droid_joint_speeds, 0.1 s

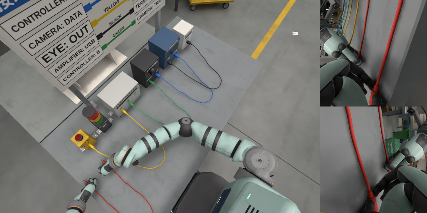R joints 82 15 -57 76 65 -62 -10, 596 149 1, 57 0 -82, 0 100 0, 2, tips 14 28 90, 15 48 91, 6 37 58. L joints 55 74 -44 99 114 -49 -64, 594 259 0, 57 0 -82, 0 100 0, 2, tips 14 -28 90, 15 -48 91, 6 -36 58. Torso joints 165. Base. Camera 378 24 821, 22 -31 -92, -79 -62 2

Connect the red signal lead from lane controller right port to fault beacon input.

[0.10, 0.04, 0.05, 0.09, 0.11, -0.14, 0.09, 1.00, 0.000, 0.000, 0.000, 0.000, 0.000, 0.000, 0.000, 0.000, -0.012, 0.11, 0.09, 0.03, 0.06, 0.07, -0.11, 0.13, 1.00, 0.000, 0.000, 0.000, 0.000, 0.000, 0.000, 0.000, 0.000, 0.000, 0.001, 0.000, 0.000, 0.00]
